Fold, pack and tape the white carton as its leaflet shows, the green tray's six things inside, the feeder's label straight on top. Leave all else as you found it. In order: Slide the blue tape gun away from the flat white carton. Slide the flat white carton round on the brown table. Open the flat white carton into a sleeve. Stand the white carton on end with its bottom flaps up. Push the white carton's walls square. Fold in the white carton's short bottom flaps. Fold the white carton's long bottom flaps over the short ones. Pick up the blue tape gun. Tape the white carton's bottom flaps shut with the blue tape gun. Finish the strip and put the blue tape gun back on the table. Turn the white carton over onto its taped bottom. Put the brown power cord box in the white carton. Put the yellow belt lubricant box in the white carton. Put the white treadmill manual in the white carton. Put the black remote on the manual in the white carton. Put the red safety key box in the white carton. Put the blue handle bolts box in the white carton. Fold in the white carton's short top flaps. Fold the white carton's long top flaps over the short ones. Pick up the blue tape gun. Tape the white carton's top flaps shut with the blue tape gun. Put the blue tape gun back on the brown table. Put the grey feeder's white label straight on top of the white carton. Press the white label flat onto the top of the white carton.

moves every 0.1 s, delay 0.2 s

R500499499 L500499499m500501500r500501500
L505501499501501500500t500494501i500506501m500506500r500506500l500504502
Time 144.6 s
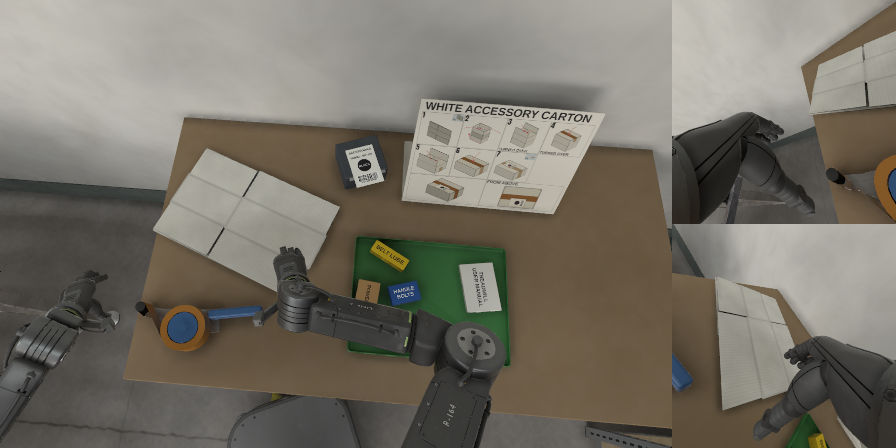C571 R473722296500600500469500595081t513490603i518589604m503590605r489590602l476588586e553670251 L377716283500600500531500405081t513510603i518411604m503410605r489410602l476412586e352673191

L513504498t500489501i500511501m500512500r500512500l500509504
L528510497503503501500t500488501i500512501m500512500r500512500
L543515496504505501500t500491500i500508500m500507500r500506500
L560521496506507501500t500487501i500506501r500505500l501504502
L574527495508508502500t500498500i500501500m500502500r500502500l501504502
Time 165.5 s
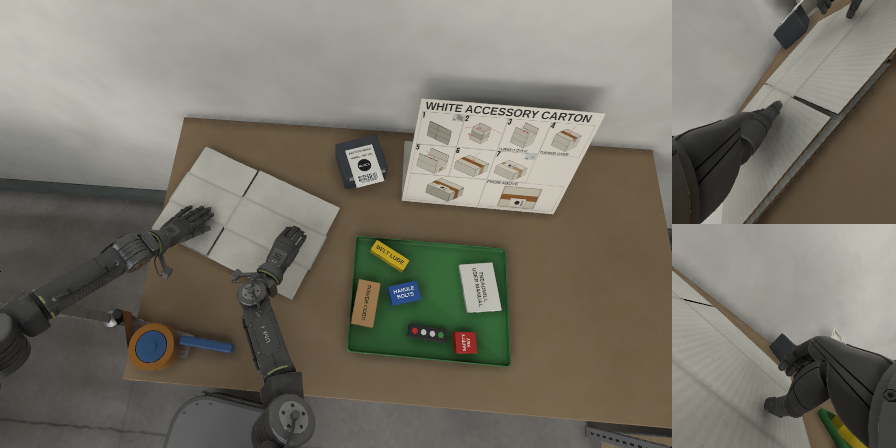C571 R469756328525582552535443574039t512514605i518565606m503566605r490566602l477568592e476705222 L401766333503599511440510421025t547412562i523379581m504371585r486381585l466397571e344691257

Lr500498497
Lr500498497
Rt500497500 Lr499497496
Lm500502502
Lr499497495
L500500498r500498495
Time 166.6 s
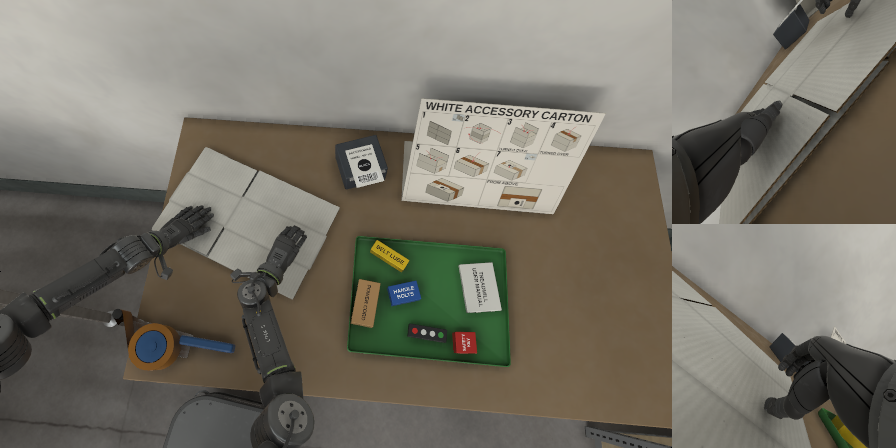C571 R469756328525582551536443574039t512514604i518565606m503566605r490566602l477568592e475704223 L401767332503599511440511421025t547412562i523379581m504370584r485378581l466397571e344691257

Li500502501r500501501
Li500500499m500503504
Lm500504504
Rt500495501
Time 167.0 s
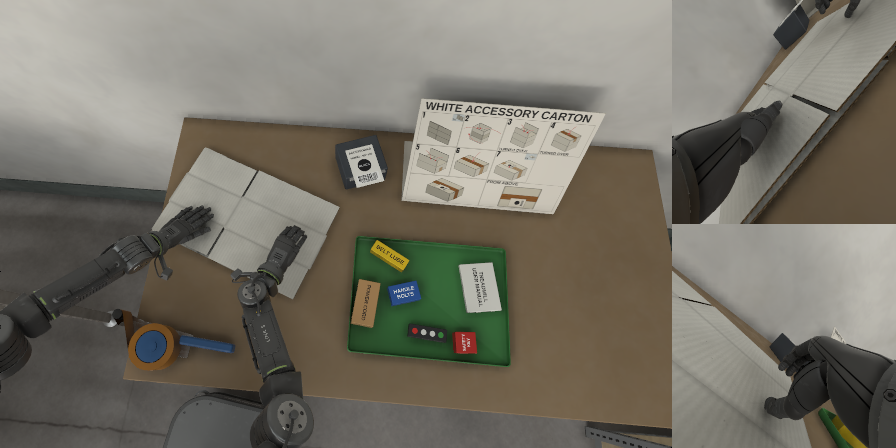C571 R469757328525582551536443574039t513514604i518565606m503566605r490566602l477568592e475704223 L401767332503599512440511421025t547412562i523380582m504370584r485378582l466397571e344692257

Lm500504505
Lm500504505
Lm500505506
R501501499t500494500 L500501499
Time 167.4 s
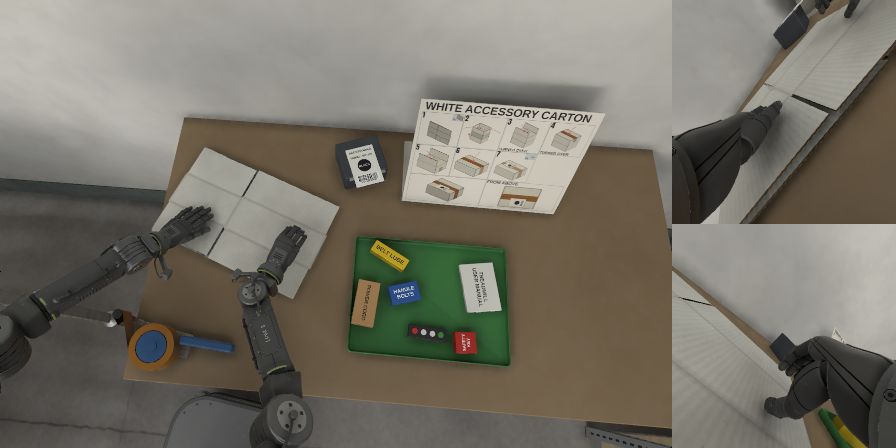C571 R469757328525582551536443574039t513514604i518565606m503566605r490566602l477568592e475704223 L401767332503599512440511421025t547412562i523380581m503370584r485378582l466397571e344692257

hold
L500502498
hold
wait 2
Rt500493501
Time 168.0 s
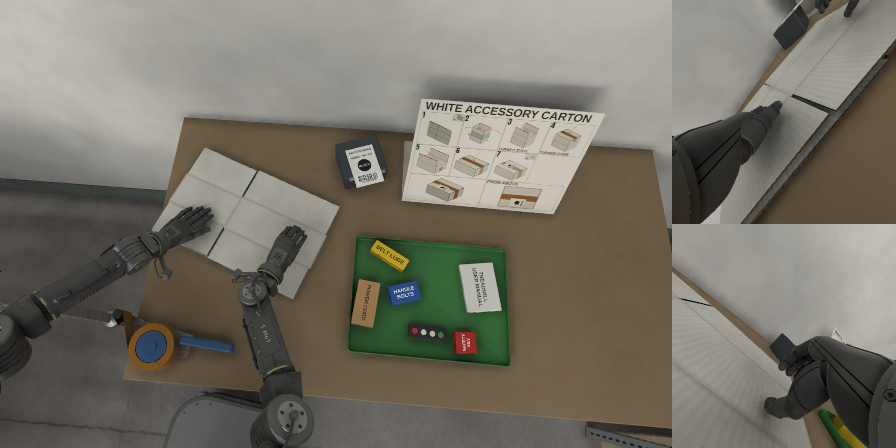C571 R469756328525582551536443574039t513514604i518565606m503566605r490566602l477568592e475704223 L401767332503599512440512421025t547412562i523380581m503370585r485378582l466397571e344692257

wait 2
R501503499t499493500 L500501497499499501500
R503502499500499500500 L502502494499498501500m501505505
R506502498500496500500t499492500 L505502487499496501500
R511502496500493500500 L510501479499494501500i500499500m501506506
R516502494500491499500 L515500471499491501500m502507507
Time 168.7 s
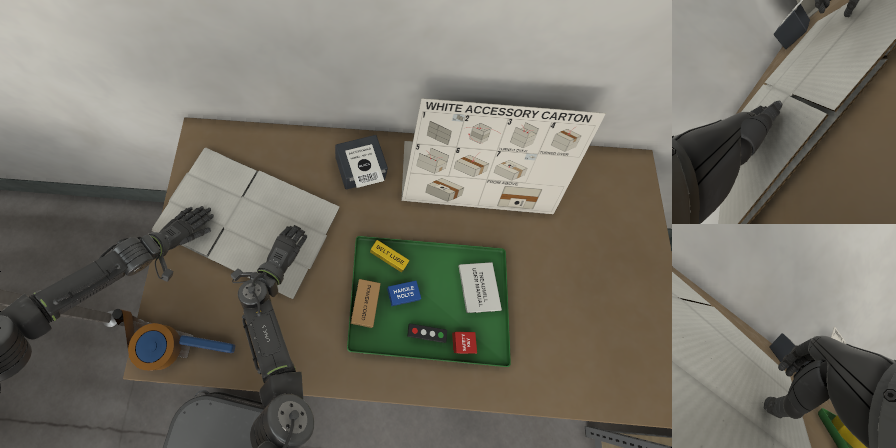C571 R469756328524582552535443574039t513514604i518565606m503566605r490566602l477568592e475704223 L401767332503599512441512420025t547412562i522379581m503370584r485378582l466397571e344692257

R519502493500488500500t497491500 L520498465499488501500i500501501
R521502493500486500500 L523497461499486501500i500501501m504507507
R522502493500485500500t497491500 L524497460500485501500i500501501m504507507
R521502494500485500500t498491500 L525497460500485501500m504506506
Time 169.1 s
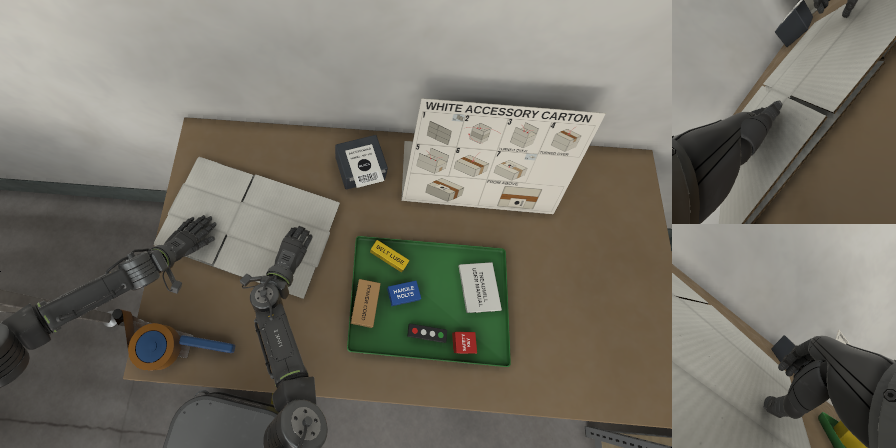C571 R474756327519582554528443577039t513514604i518565606m503566605r490566602l477568592e481704220 L405767323502599512449511415025t547412562i522379581m501371585r485378582l466397571e340696253

R521502494500485500500 L526497461500485500500m504505506
R519502495500485500500 L526497463499486500500m504505506
R518503495500486500500t497492500 L524497466499487500500
R515503496500489500500 L521497472499489501500
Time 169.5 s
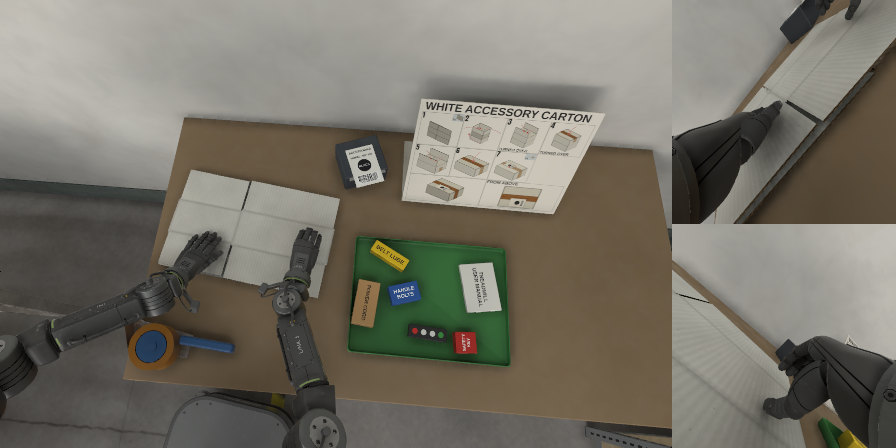C571 R480756326510582556515443581040t514512604i518565606m503566605r490566602l477568592e490703217 L413766311500599513464512408024t547412562i522380582m504373587r485378582l466397571e341703248

R511503496500492500500 L516497479499492501500
R508503497500495499500t495493500 L511498486
hold
Rt493492500 L503500496500499500500m500502502
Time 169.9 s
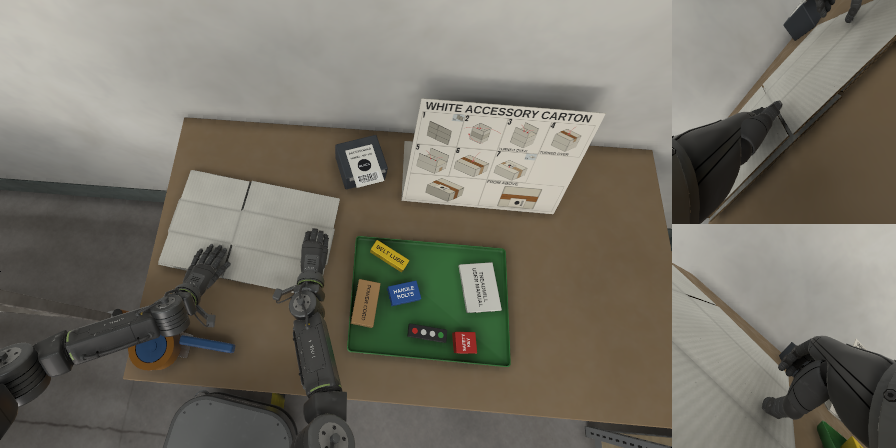C571 R483757325503582557506443582040t515513604i518565606m503566605r490566602l477568592e493702215 L419765303498599512474511404023t547412562i522380582m505375590r485378582l466397571e345707245

Rt493491500 L501500498
Rt492491500 Lm499499499
Lm499499498
Rt492490500 Lm499498498
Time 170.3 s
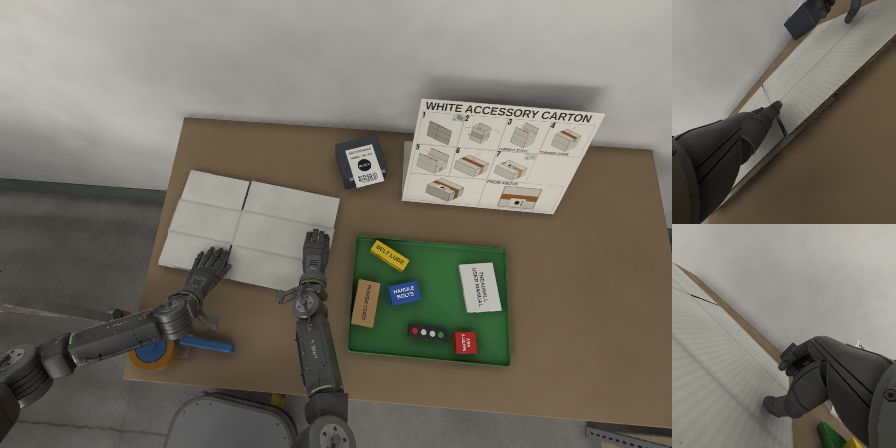C571 R484757325503582557504443582039t515514604i518565606m503566605r490566602l477568592e494702214 L420765301498599512476511404023t547412562i522380582m505375590r485378582l466397571e346708245

R501501498t492490500 L500501500m499498497
L500503500m499497497
Rt492489500 L501504500
Rt493489499 L501504499
L500503499
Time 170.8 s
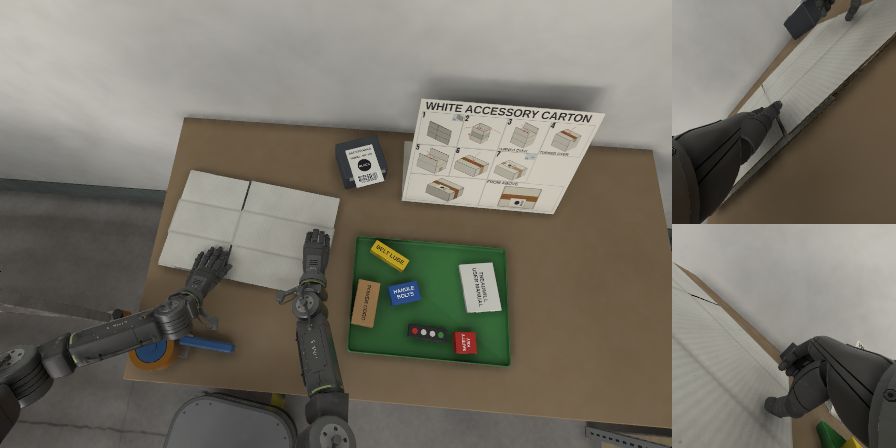C571 R484757325503582557504443582038t512514605i518565606m503566605r490566602l477568592e494702214 L420766302498599512476511404025t547412562i522380582m504371586r485378582l466397571e347708244

Rt494488499
hold
hold
Rt496488500 L500501500
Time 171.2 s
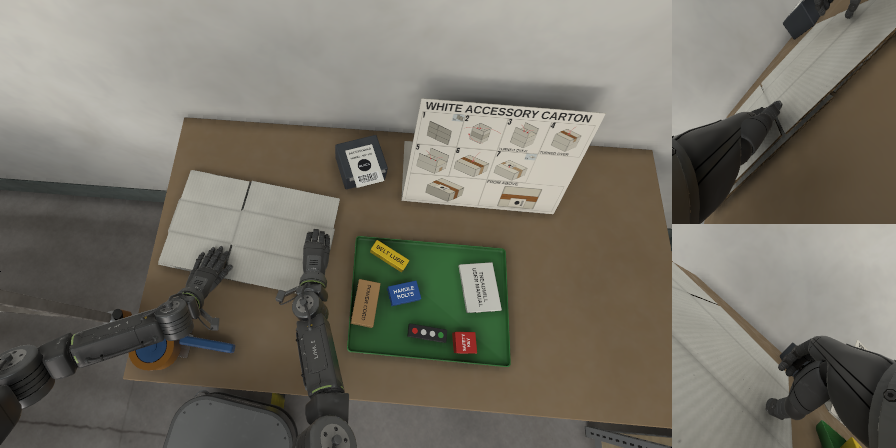C571 R484757325503582557504443582039t511514604i518565606m503566605r490566602l477568592e494702214 L420767301498599512476511404025t547412562i522380582m503370585r485378582l466397571e347708244

Lm500501502
Rt497488500 L500502500
L500503499
Rt498488500 L500504499m500501501
Lm500502503
hold
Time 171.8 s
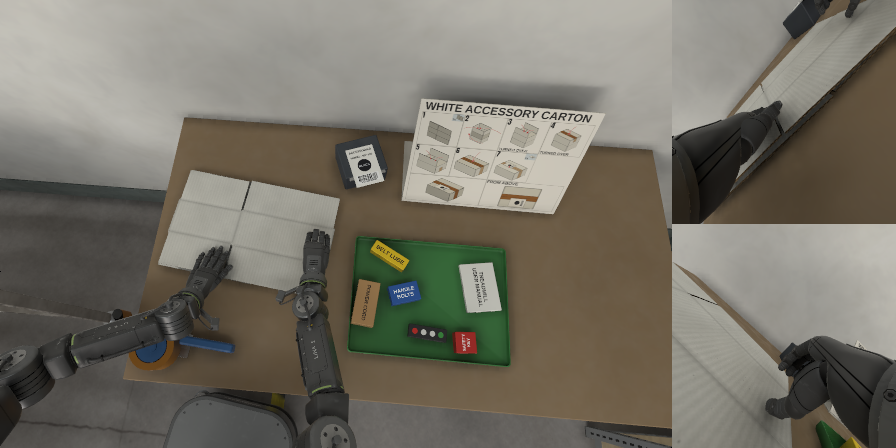C571 R484757325503582557504443582039t511514604i518565606m503566605r490566602l477568592e494702214 L420767302498599512476512404025t547412562i522379581m504370584r485378582l466397571e347709244

Rt498488499
Rt499488499 Lm501503503
Li500501500
Rt499488500 Lm501503503
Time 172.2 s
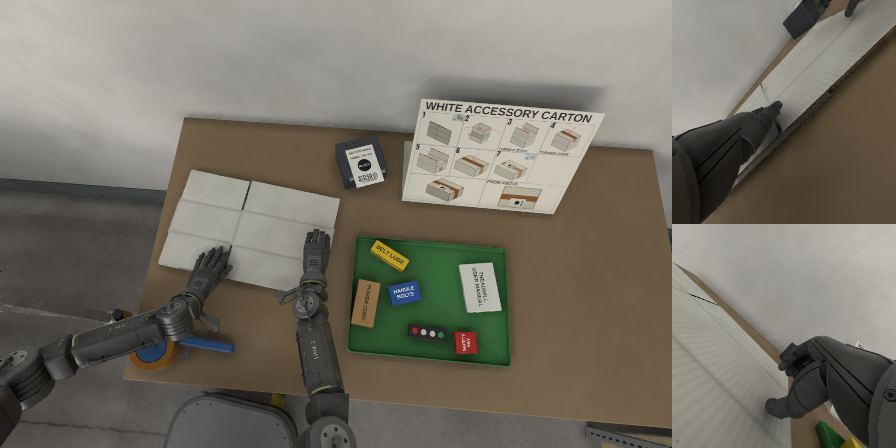C571 R484757325503582557504443582039t511513605i518565606m503566605r490566602l477568592e494702214 L420767301498599513476512404026t547412562i522379581m503369583r485378582l466397571e347709244

Li500501501m501505504
Rt499489500 Li500500501m501505505
R500502499t500489500 L501501499i500501502m501505504
R502502498 L502501497i500502502m500508508
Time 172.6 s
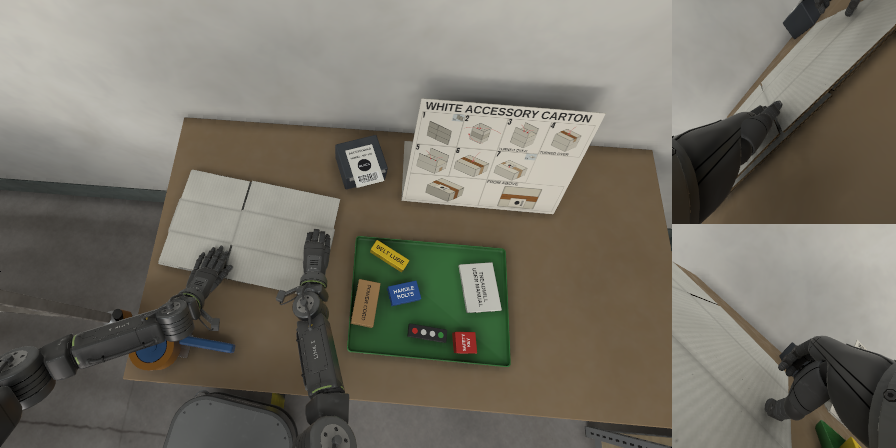C571 R484757325503582557504443582040t512513604i518565606m503566605r490566602l477568592e494702214 L420767302498599513476512404026t547412562i522379580m504369583r485378582l466397571e347709244

R504502498 L504501495
R506501498t500490500 L507501491i501502502m501505507
R509501497 L510501487m501505507
R512502497t498490500 L512501484i501502503m502506507
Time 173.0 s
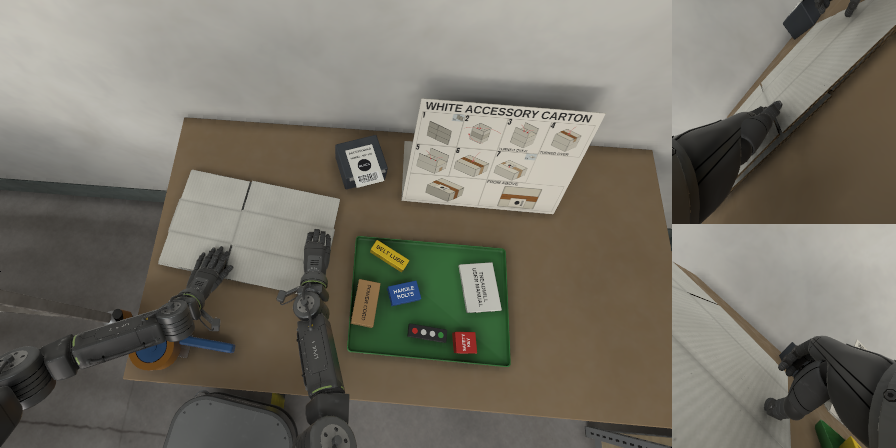C571 R485757325503582557504443582040t513513604i518565606m503566605r490566602l477568592e494702214 L420767301498599513476512404025t547412562i522379580m503370583r485378582l466397571e347709244

R514502496t496491500 L514501483m503506506
R515502496 L516502481m504507507
R514502496t496492500 L517502481
R514502496 L517502481i501501501m504506507
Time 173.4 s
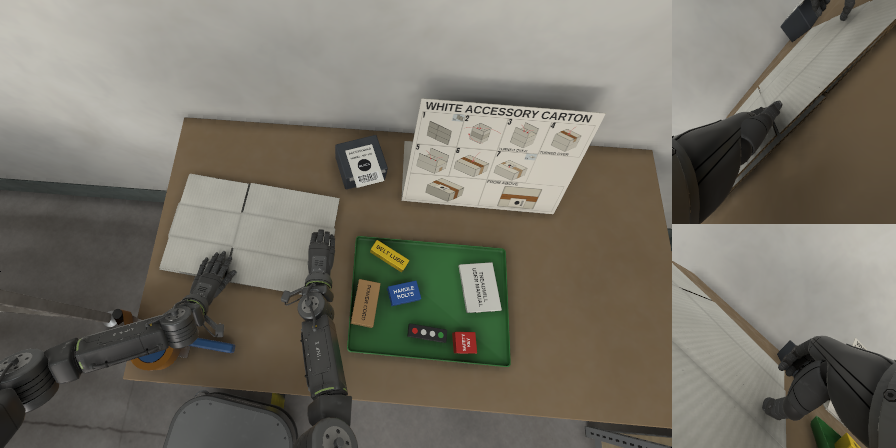C571 R488757324503582557504443582041t514512604i518565606m503566605r490566602l477568592e495703213 L423767297498599513476512404025t547412562i522379581m501370584r485378582l466397571e349710242

R513501496 L516502482m505506507e511502498
R512501497 L514502484
R510501497t496492501 L512501486m504506507
R507501498t497493501 L510501489
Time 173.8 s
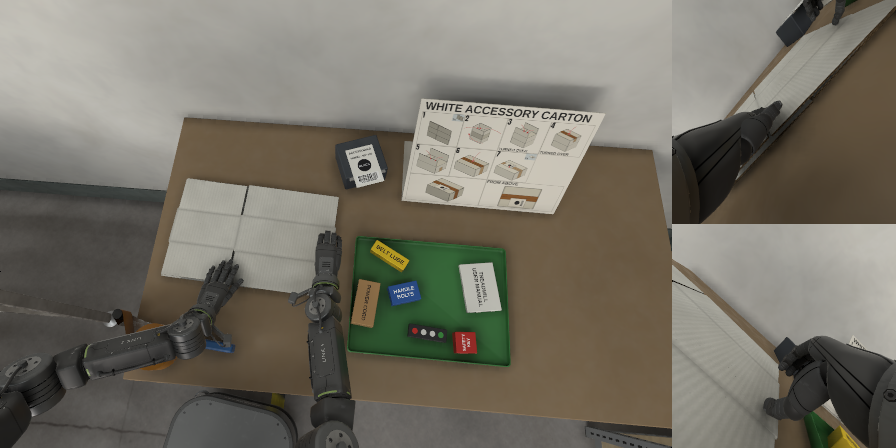C571 R492757324503582557504443582040t513513604i518565606m503566605r490566602l477568592e495703212 L428767292498599513476512404025t547412562i522379581m503371585r485378582l466397571e352712241

R505501497 L507501492m505507507
Lm506507507
R501501498t499492500
hold
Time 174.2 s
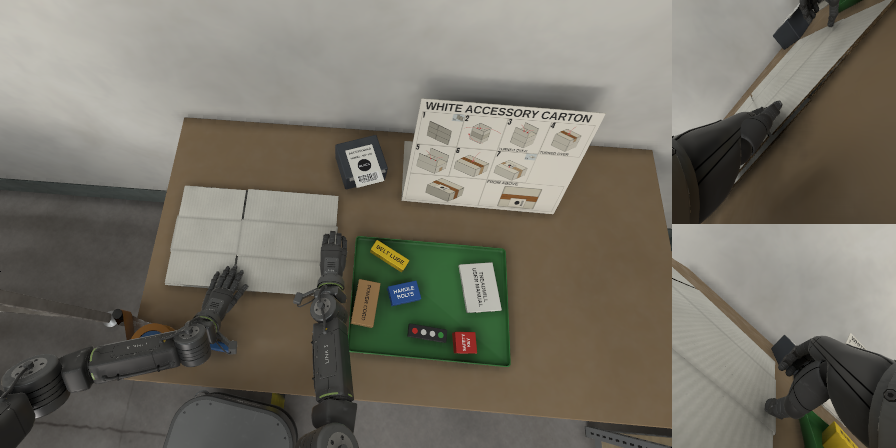C571 R495757323503582557504443582039t511513605i518565606m503566605r490566602l477568592e495704212 L431767289498599513477512404025t547412562i523380581m502371585r485378582l466397571e354712240

Lm507507507
hold
Rt499491500
R499497498 L501499499
R498491498501499500500t500491499 L500494499m507507507
R494483494502499501500 L498488502498503501500
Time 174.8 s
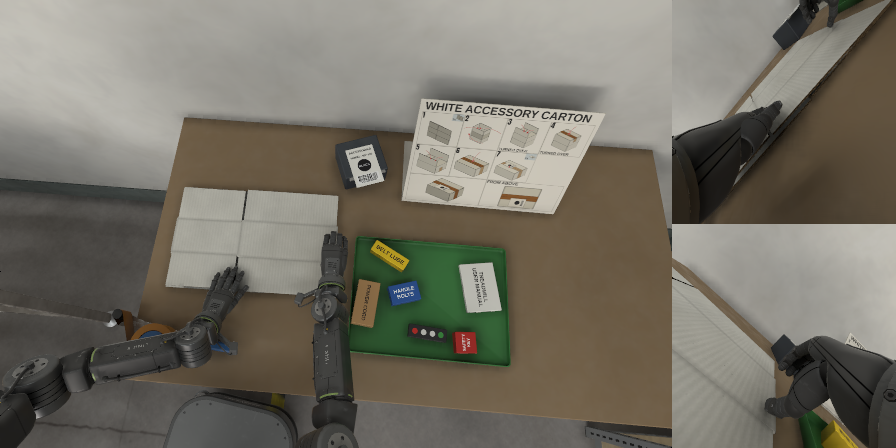C571 R495757323503582557504443582039t512514605i518565606m503566605r490566602l477568592e495704212 L431767288498599513477512404025t547412562i523380582m503371585r485378582l466397571e354712240

R485476486503498502500 L494482507498506500500i499500500m506506506
R473474474505497504500t501498500e532487479 L486480514499509500500i499499499
R458477461506495506500t501504501 L479482521499513500500m497496496
R448484453508493507500t501507501 L473487526500515500500m494494494
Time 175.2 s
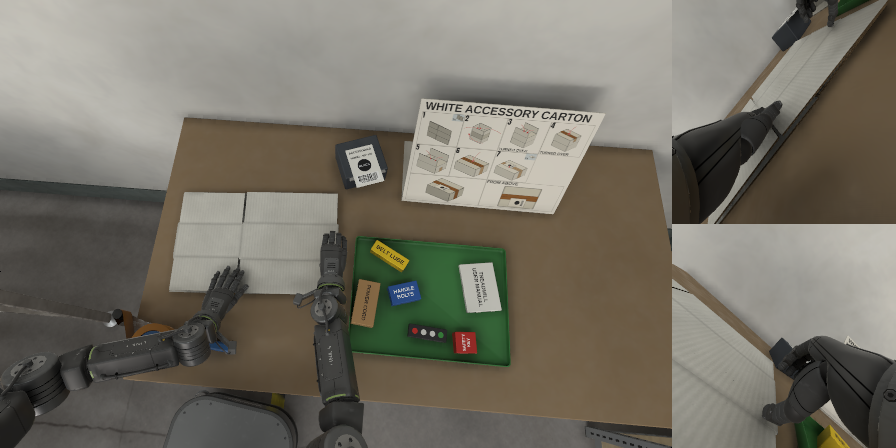C571 R494753322502581559504441581047t511506604i518565606m503566605r490566602l477568592e501701210 L431765289498599512474511404021t547412562i523380582m509377592r485378582l466397571e353712241

R444491450509493508500t501507500 L472492529500516500500
R445498452510493508500e500523463 L473498528500515500500
R449506455510494508500e493525467 L476502525500513500500
R453512459509494507500 L478506522499512499500m500499499
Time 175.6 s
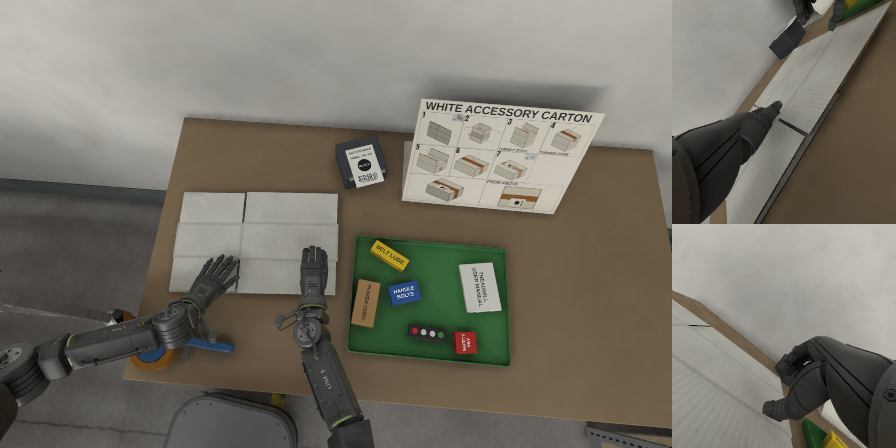C571 R480747310494576564503436577042t513511605i518565606m503566605r490566602l477568592e508701199 L424760296499599512460510409024t547412562i522379581m505373587r485378582l466397571e344707245

R457515462508494506500 L481508519500510499500
R462515467507495505500 L484508516500509499500
R470513474506496505500 L487506512500507500500e495490506
R480509482 L491504508
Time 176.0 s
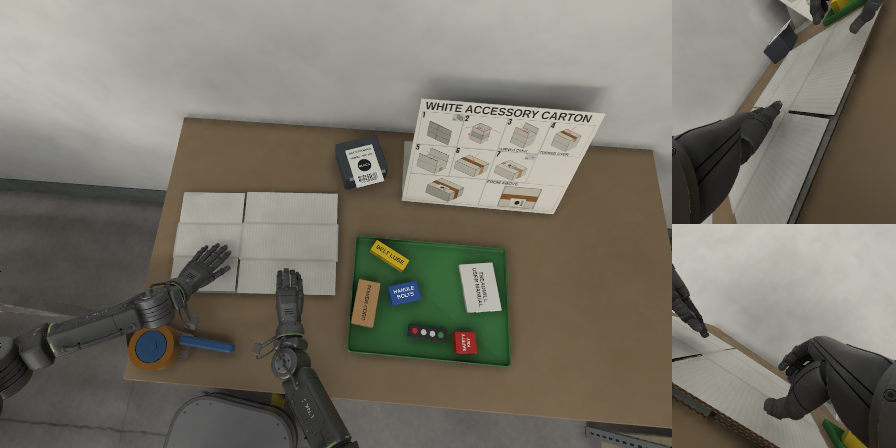C571 R465750297485569570504429570040t513513604i518565606m503566605r490566602l477568592e506708189 L417762304501599511448510415025t547412562i522379581m504371586r485378582l466397571e338703248

L495502504500502500500
R494502495501499501500 L498501501
L499500500
hold
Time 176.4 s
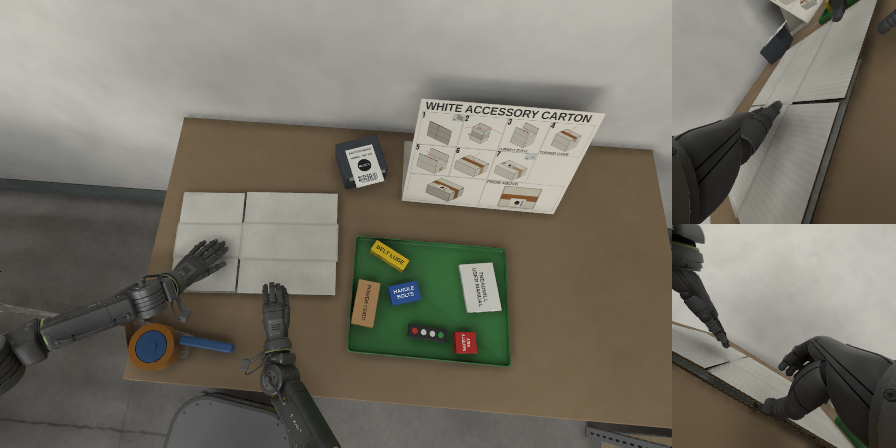C571 R457753290479565573504426567040t513513604i518565606m503566605r490566602l477568592e503712186 L414764307502599511443510419025t547412562i522379581m504371586r485378582l466397571e336700249

hold
R500499499
hold
hold
hold
L499499500
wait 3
L500500499
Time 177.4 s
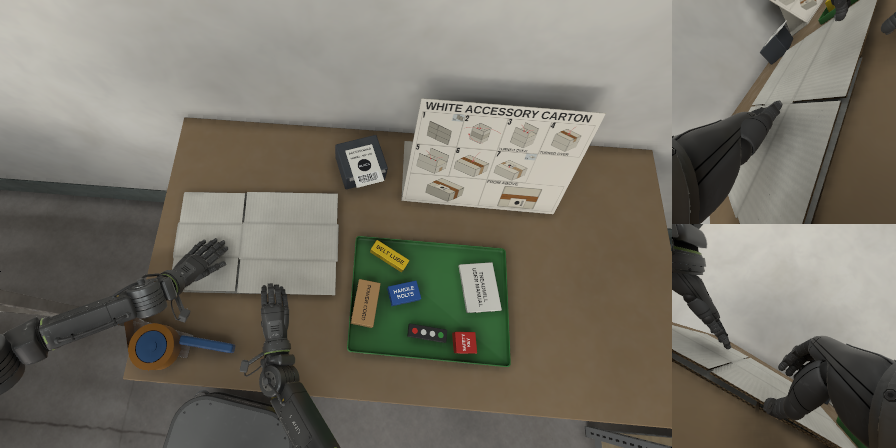C571 R456754290479565573504426567040t513513604i518565606m503566605r490566602l477568592e503712185 L414764308502599511443510419025t547412562i522379581m504371586r485378582l466397571e336700249

L499502498
L499505497
L498507497
L497508497
L497508496
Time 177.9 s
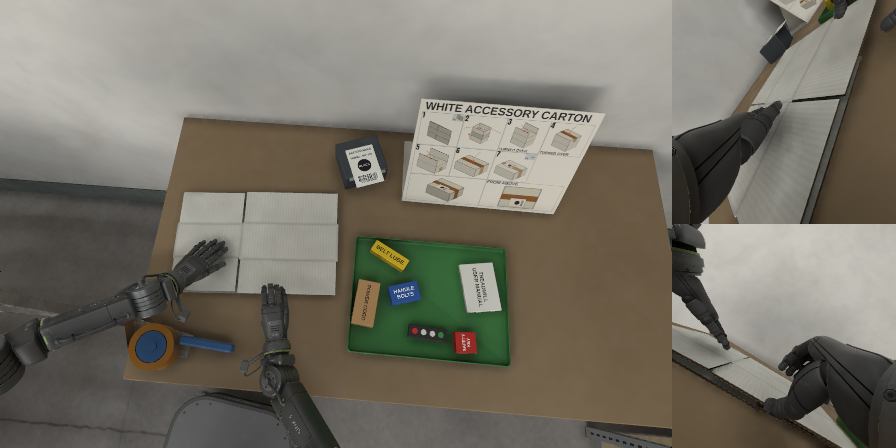C571 R456754290479565573504426567040t513513604i518565606m503566605r490566602l477568592e503712185 L414765307502599511443510419025t547412562i522379581m504371586r485378582l466397571e336700249

L497508496
hold
hold
hold
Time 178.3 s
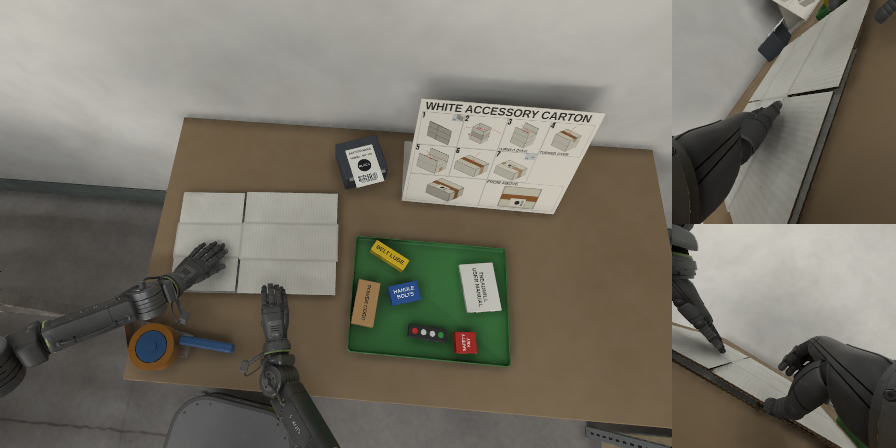C571 R456754290479565573504426567040t513513604i518565606m503566605r490566602l477568592e503712185 L413767307502599511443510419025t547412562i522379581m504370585r485378582l466397571e336702248

Lm500502502
hold
Li500500499m500502503
L499501499m500502503
L499503498i500501500m500503503
L498505498i500500501m499502502
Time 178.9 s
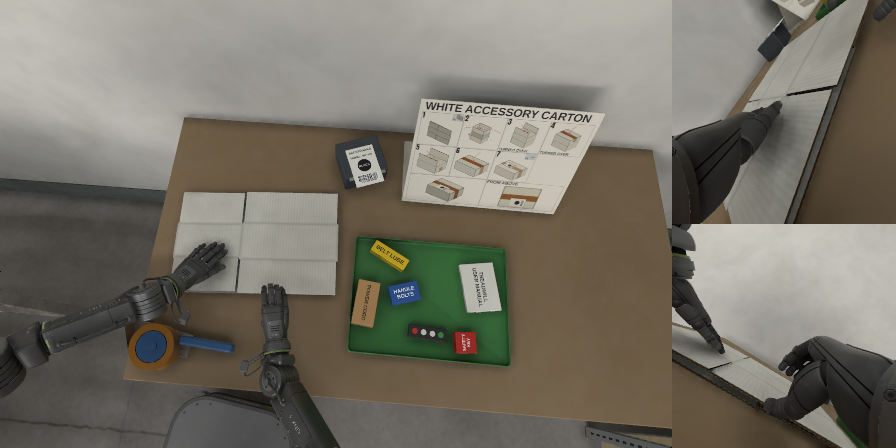C571 R456754290479565573504426567040t513513604i518565606m503566605r490566602l477568592e503712185 L413768306502599511443510419026t547412562i522379581m504370584r485378582l466397571e336702248

L498506497
L498506497m500504505
L498506498m500505506
Li501503503
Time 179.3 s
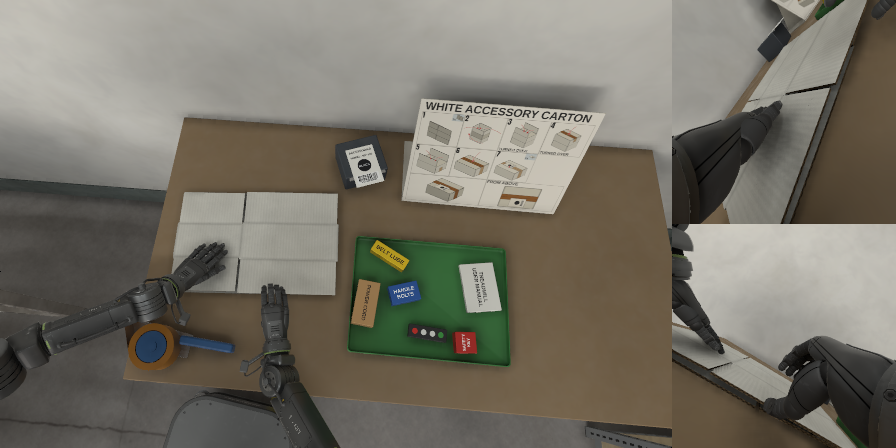C571 R456753290479565573504426567040t513513604i518565606m503566605r490566602l477568592e503712185 L412768306502599512443511419027t547412562i522378580m503368582r485378582l466397571e336702247

Lm500506507
Lm500507508
hold
Lm500508509r501501501
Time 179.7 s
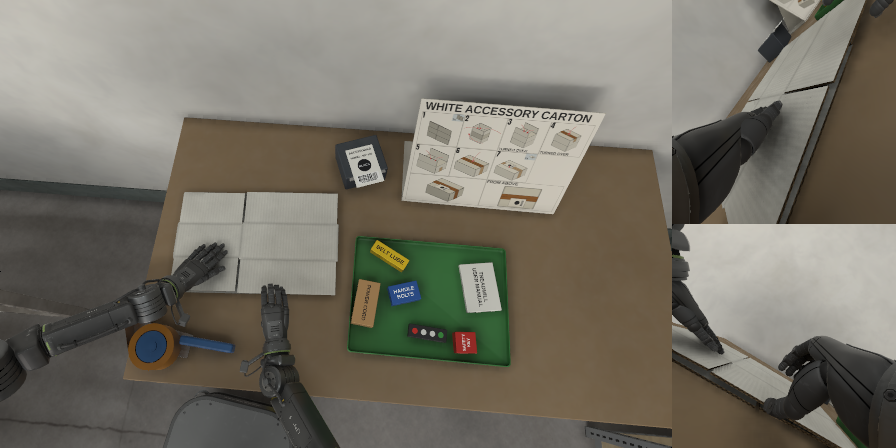C571 R456753290479565573504426567040t513513604i518565606m503566605r490566602l477568592e503712185 L412769306503599513443512419027t547412562i522377579m503368581r485378581l466397571e336703247

Li501504504m500509509
Lm500509510r501502502
L498504498
L498505497m500510511
L498506497i501503503m500509510
L498506497i501503504m500510511
Lr500502502
L498506497i501504505m500511512
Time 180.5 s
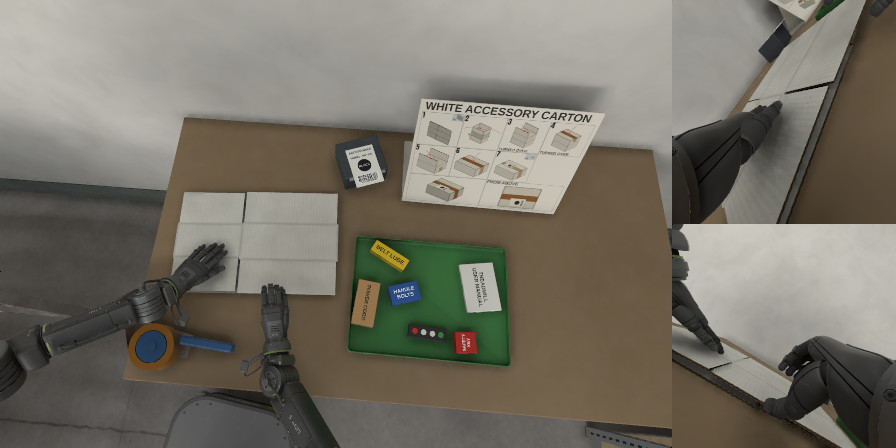C571 R456753290479565573504426567040t513513604i518565606m503566605r490566602l477568592e503712185 L412769306503599513443513419027t547412562i523378579m504368582r485378581l466397571e336703246

Li501505506m500512513
Li500505507r500502503
Lm500513514
Li500507508m500514514
Li501506507m501515515
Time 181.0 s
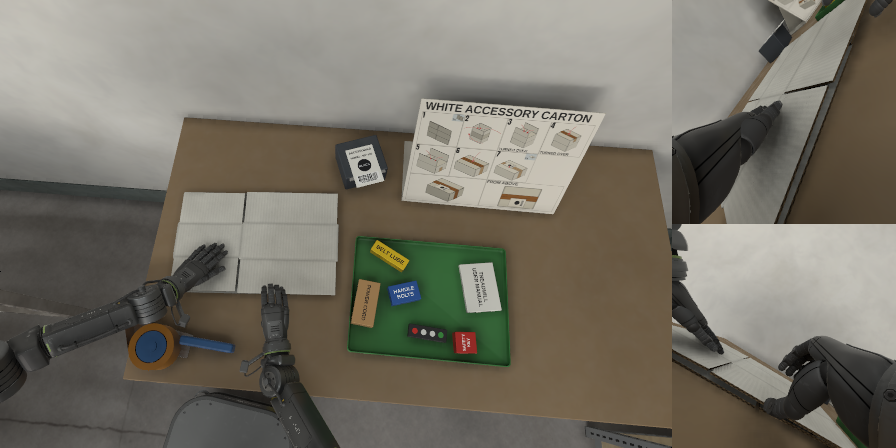C571 R456753290479565573504426567040t513513604i518565606m503566605r490566602l477568592e503712185 L412769306504599514443513419027t547412562i523377579m503368582r485378581l466397571e335703246

Li501507507m501515515
Li501505506m501516515
R499500500 L497507497r500501501
R500502504 Li501507507m501517515
R500505508 Li501509509m501517516
R500508512 Li501509508m501517516r501501501
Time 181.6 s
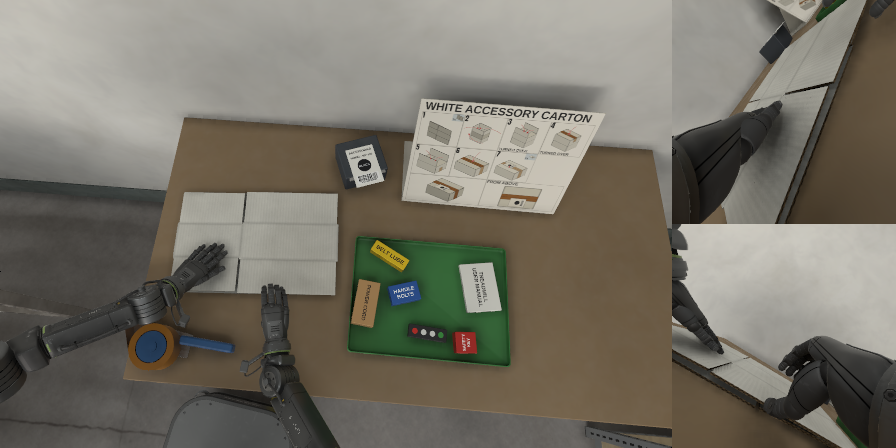C571 R456753290479564573504426567040t513513604i518565606m503566605r490566602l477568592e503712186 L412769306504599514443514419026t547412562i522378580m503369583r485378582l466397571e335704246

R500510514 Li501507506m501517516
R500510512 Lm501518516
R500508510 Li501507507
R500505506 Li501506506
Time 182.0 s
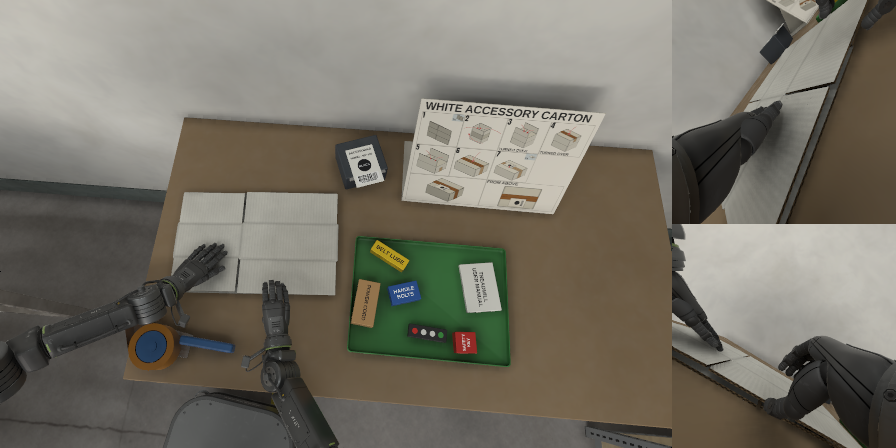C571 R457756293479564573504425567040t513513604i518565606m503566605r490566602l477568592e501713188 L413769306504599514443514419025t547412562i523379581m504370584r485379583l466397571e335704246

L498507497m501519516
Lr500501500
Lm501519517r500500499
Li500506506r500500499
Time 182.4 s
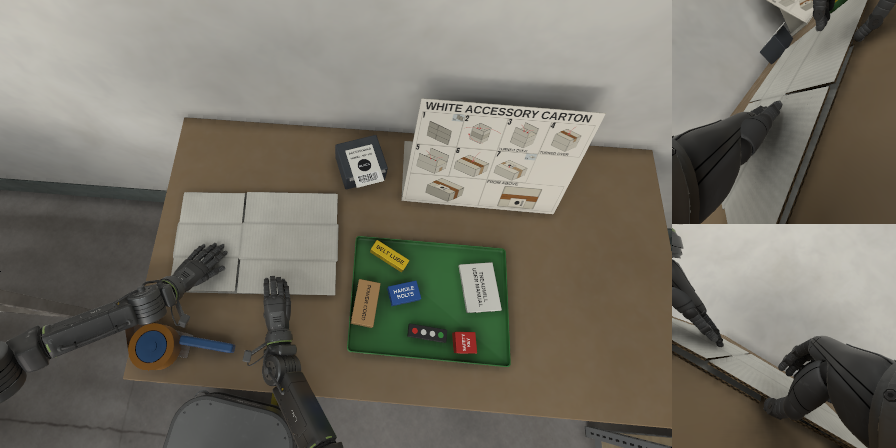C571 R457758296479564573504426567040t513513604i518565606m503566605r490566602l477568592e499713191 L412769306504599514443514419025t547412562i523380581m504370584r486379583l466397571e335704246

Lm501519517
Lm501520517r500500501
hold
R499500500 Li500506507r500499500
R499500501 Lm501520517
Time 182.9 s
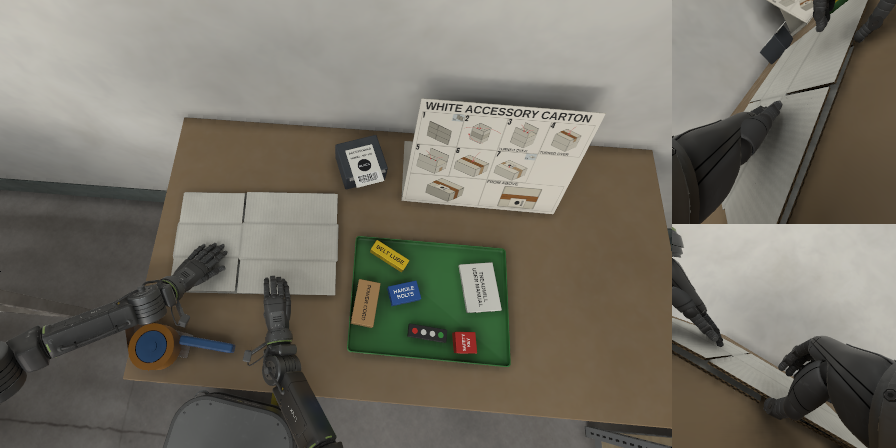C571 R457758296479564573504426567040t513513604i518565606m503566605r490566602l477568592e499713191 L413769306504599514443514419025t547412562i523380581m504370585r486379582l466397571e335704246

hold
Lm501521517
R499500500
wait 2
R499500501
R500500503 L497507497
R500500505t499501501 Li501505505
